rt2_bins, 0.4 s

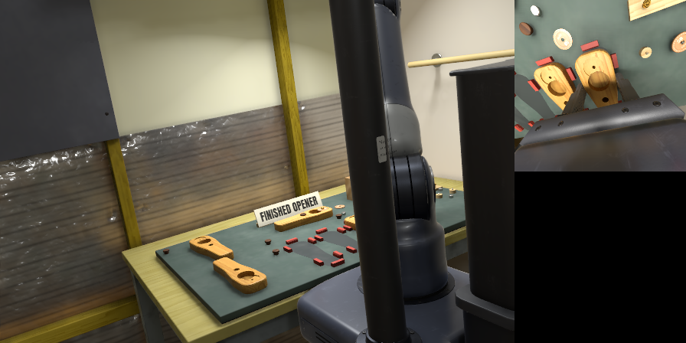R 373 -270 59, -1 0 -100, -2 -100 0, 57. Base. Camera -515 540 437, 88 -44 -20, -47 -87 -15

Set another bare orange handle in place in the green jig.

0 128 128 118 126 127 128 145 128 128 128
